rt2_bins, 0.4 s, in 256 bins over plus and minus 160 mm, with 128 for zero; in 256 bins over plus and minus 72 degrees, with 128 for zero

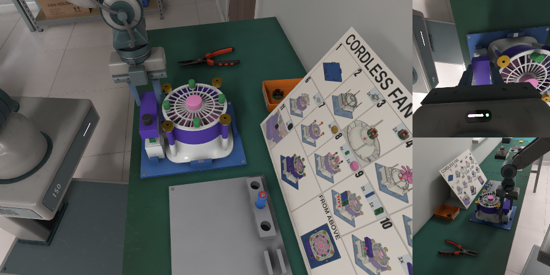R 399 114 106, 0 0 -100, 98 21 0, 37. Camera 605 -335 542, -10 61 -78, 99 10 -5

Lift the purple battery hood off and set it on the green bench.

0 129 171 168 128 128 128 255
